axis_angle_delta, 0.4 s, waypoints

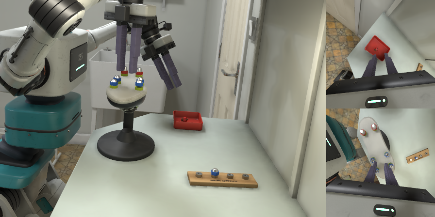R 319 -178 251, 0 0 -100, 89 -45 0, 28. L 441 158 140, 50 -11 -86, 65 -61 45, 30. Base. Camera 461 -1227 450, -3 96 -28, 100 6 8

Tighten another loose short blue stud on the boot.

right position: 1.6 -1.1 0.0; rotation: 0.00 0.00 1.00 49.4
left position: 0.0 0.0 0.0; rotation: 0.54 0.65 -0.54 0.1
base: 0.0 0.0 0.0
